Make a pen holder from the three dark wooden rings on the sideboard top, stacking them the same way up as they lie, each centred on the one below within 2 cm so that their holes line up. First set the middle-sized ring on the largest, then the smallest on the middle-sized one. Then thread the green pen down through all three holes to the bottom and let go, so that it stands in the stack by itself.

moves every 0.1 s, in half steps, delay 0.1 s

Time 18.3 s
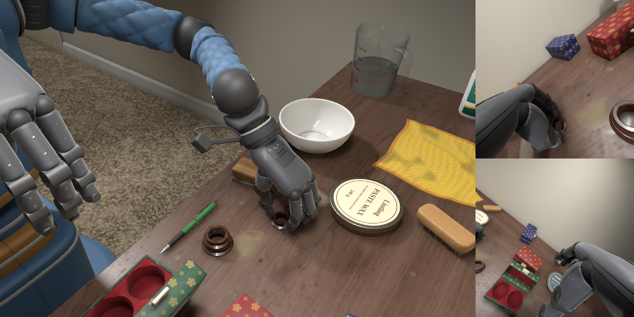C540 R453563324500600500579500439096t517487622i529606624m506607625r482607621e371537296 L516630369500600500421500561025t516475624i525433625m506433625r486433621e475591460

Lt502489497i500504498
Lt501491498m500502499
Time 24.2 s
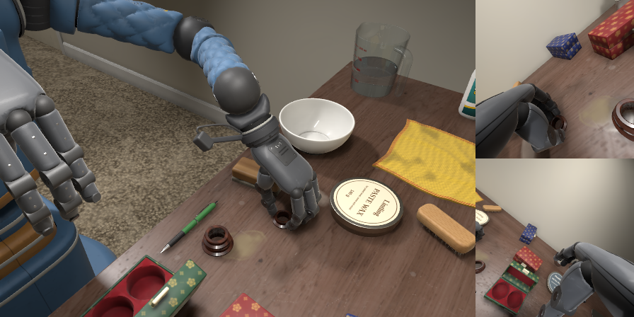C540 R453563324500600500579500439096t517487622i529606624m506607625r482607621e371538296 L517630370500600500420500561025t517472623i526431624m506431624r486435621e475591461

hold
L498488501
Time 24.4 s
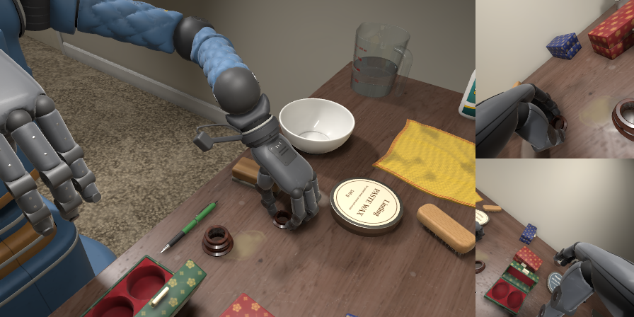C540 R453563324500600500579500439096t517487622i529606624m506607625r482607621e371538296 L517630370500600500420500561024t517472623i526431624m506432624r486436621e475591461

L498472501e505484496
L488454496t501493498i500504499r500501500
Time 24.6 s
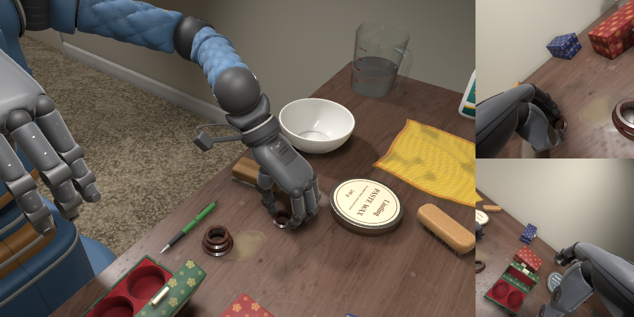C540 R453563324500600500579500439096t517487622i529606624m506607625r482607621e371538296 L517629371500600500420500561024t517472623i525432624m506432625r486436621e475590461

L472442490
L448452478
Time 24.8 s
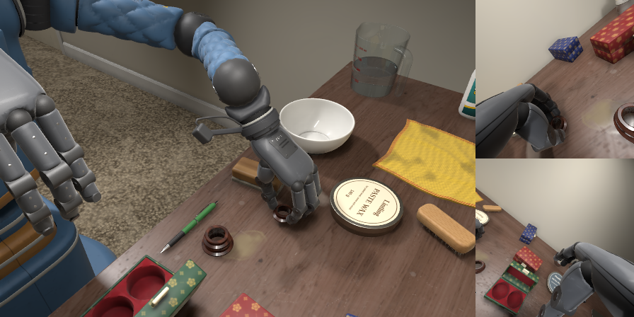C540 R453563324500600500579500439096t517487622i529606624m506607625r482607621e371538296 L515623370500600500420500561024t517472623i525432624m506432625r486437621e476588460

L423474468i500505500m500503499
L410492463
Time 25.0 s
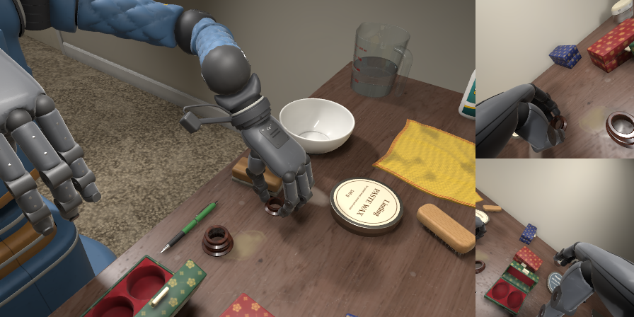C540 R453563324500600500579500439096t517487622i529606624m506607625r482607621e371538296 L509619367500600500420500561024t517472623i525431624m506432625r486437621e476588458

L410498463t501492498i500506499
L425502470t501491498
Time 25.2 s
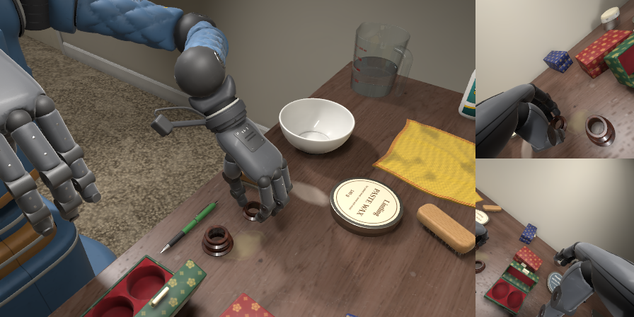C540 R453563324500600500579500439096t517487622i529606624m506607625r482607621e371538296 L499619363500600500420500561023t517472623i525432625m506432625r486437621e476589454

L446508478e499506475
L467508487
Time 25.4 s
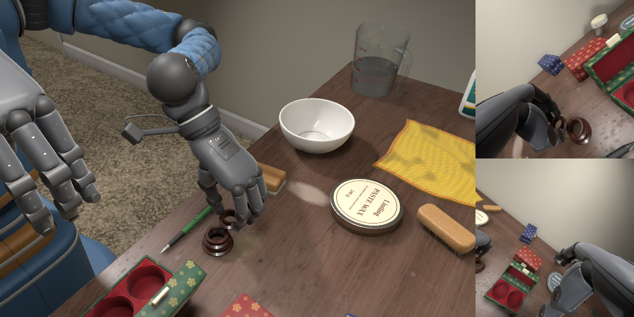C540 R453563324500600500579500439096t517487622i529606624m506607625r482607621e371538296 L492620360500600500420500561023t517472623i525432625m506432625r486437621e476590451

L486502497
hold
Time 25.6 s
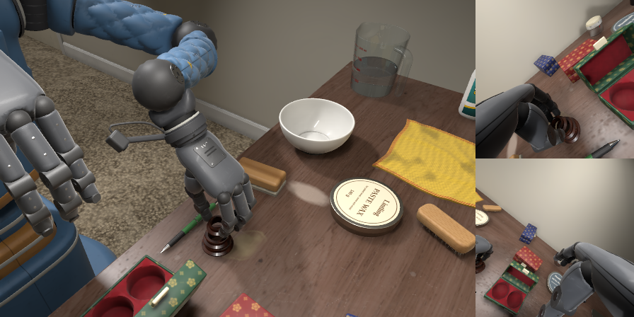C540 R453563324500600500579500439096t517487622i529606624m506607625r482607621e371538296 L489621359500600500420500561023t517472623i525432625m506432625r486437621e476590451

hold
hold
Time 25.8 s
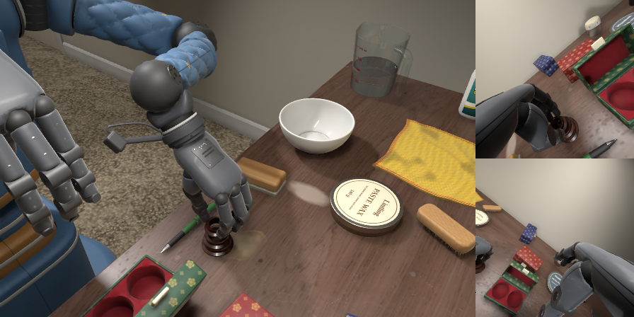C540 R453563324500600500579500439096t517487622i529606624m506607625r482607621e371538296 L489621359500600500420500561023t517472623i525432625m506432625r486437621e476590451

L499504498
L500510496
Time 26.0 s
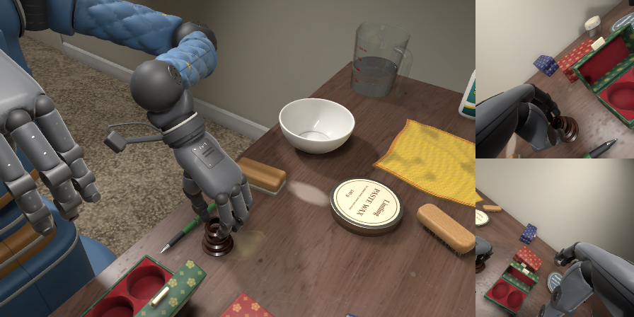C540 R453563324500600500579500439096t517487622i529606624m506607625r482607621e371538296 L489621359500600500420500561023t517472623i525432625m506432625r486437621e476590451

L499508496
L497504499
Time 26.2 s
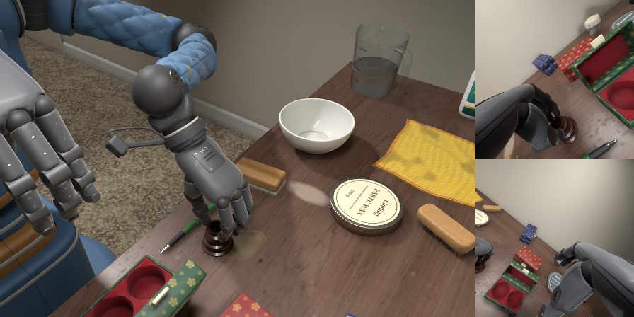C540 R453563324500600500579500439096t517487622i529606624m506607625r482607621e371538296 L489623358500600500420500561023t517472623i525432625m506432625r486437621e475591451

hold
hold
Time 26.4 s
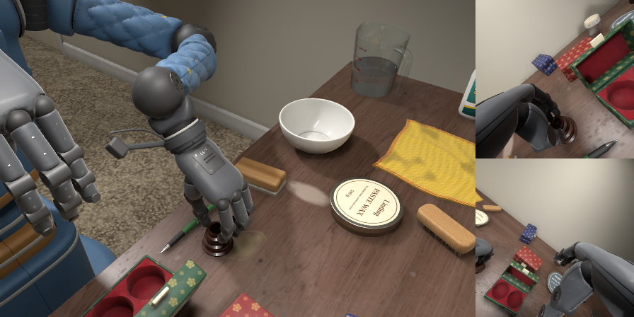C540 R453563324500600500579500439096t517487622i529606624m506607625r482607621e371538296 L489623358500600500420500561023t517472623i525432624m506432625r486437621e475591451

Lt501494499i500504499
Lt500498500i500501500m500501500
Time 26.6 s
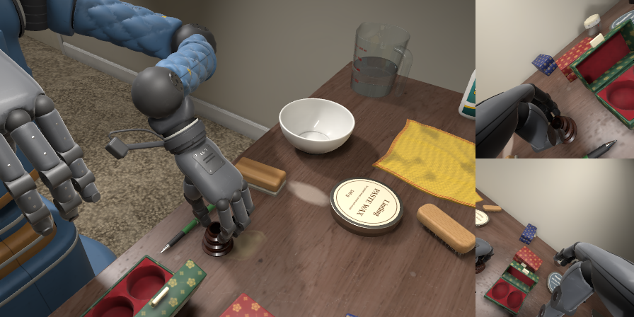C540 R453563324500600500579500439096t517487622i529606624m506607625r482607621e371538296 L489623358500600500420500561023t517472623i525432624m506432624r486437621e475591451

Lt500501500i500499500m500499500r500499500
Lt500501500i500498500m500498500r500498500
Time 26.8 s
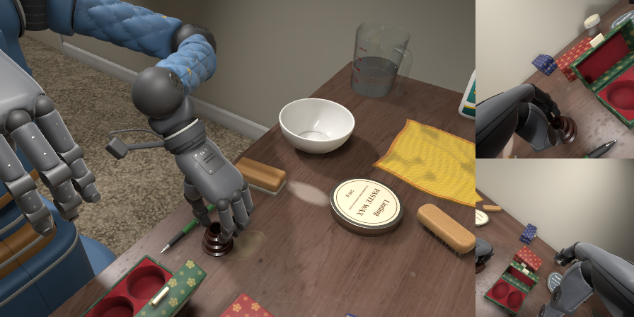C540 R453563324500600500579500439096t517487622i529606624m506607625r482607621e371538296 L489623358500600500420500561024t517473623i525432625m506432625r486437621e475591451

Lt500501500i500498500m500497500r500497500
Lt500502500i500497500m500497500r500497500
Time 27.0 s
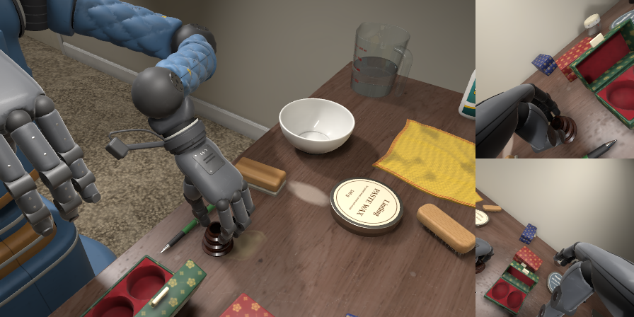C540 R453563324500600500579500439096t517487622i529606624m506607625r482607621e371538296 L489623358500600500420500561027t516474623i526430625m506430625r486435621e475591451

Lt500503500r500497500
Lt500503500r500497500
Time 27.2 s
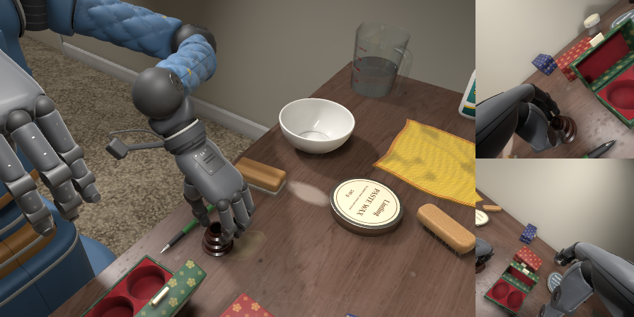C540 R453563324500600500579500439096t517487622i529606624m506607625r482607621e371538296 L489623358500600500420500561030t516475623i526428625m506429625r486433621e475591451

Lt500503500r499494500
hold
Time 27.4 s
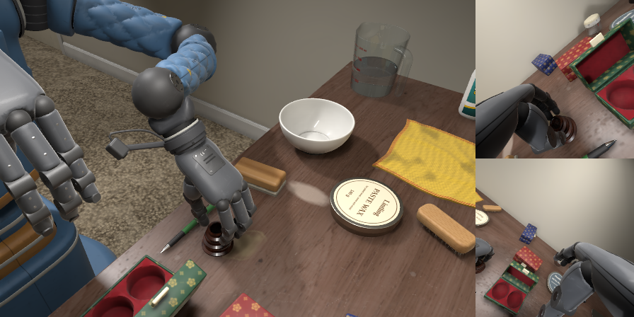C540 R453563324500600500579500439096t517487622i529606624m506607625r482607621e371538296 L489623358500600500420500561032t516477623i526428625m506428625r485431621e475591451

L498494501
L498482501
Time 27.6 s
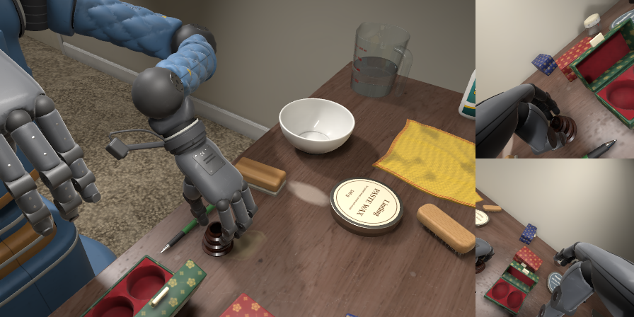C540 R453563324500600500579500439096t517487622i529606624m506607625r482607621e371538296 L489623358500600500420500561033t516478623i526428625m506428625r485428621e475591451

L494468500
L486462503
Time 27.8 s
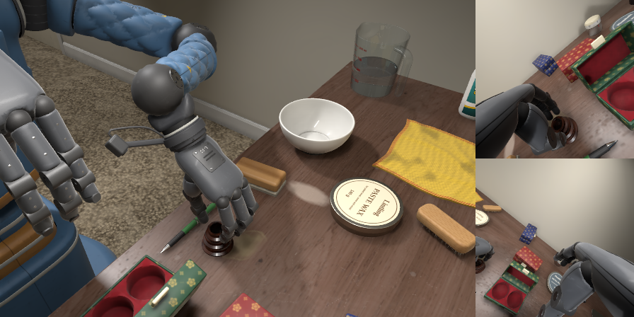C540 R453563324500600500579500439096t517487622i529606624m506607625r482607621e371538296 L489620358500600500420500561033t516478623i526428625m506428625r485427621e476590450

L481466506
L486478503
